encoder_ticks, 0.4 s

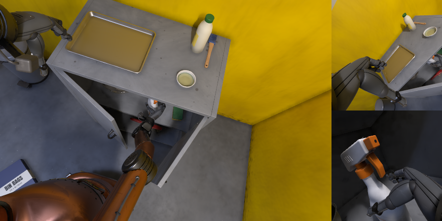R joints 21 104 7 50 -8 -55 56, 687 -193 641, 85 43 -29, 45 -89 0, 81, tips 13 -9 103, 18 87 105, 4 88 106, -11 89 102. L joints -35 17 3 84 -42 63 45, 476 10 1232, 0 0 -100, -100 0 0, 81, tips 13 10 103, 18 -89 104, 3 -89 105, -11 -90 102. Torso joints 86. Camera 291 -247 1572, 37 -2 -93, 28 -95 13
2290,3232,2132,2618,1958,1425,2683,81,13,-9,103,18,87,105,4,88,106,-11,89,102,1648,2242,2081,3008,1573,2769,2563,81,13,10,103,18,-89,104,3,-89,105,-11,-90,102,86

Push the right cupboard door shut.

2319,3005,2103,3010,1984,1283,2607,81,13,-10,103,18,89,104,4,89,106,-11,90,102,1648,2242,2081,3008,1573,2769,2563,81,13,10,103,18,-89,104,3,-89,105,-11,-90,102,86
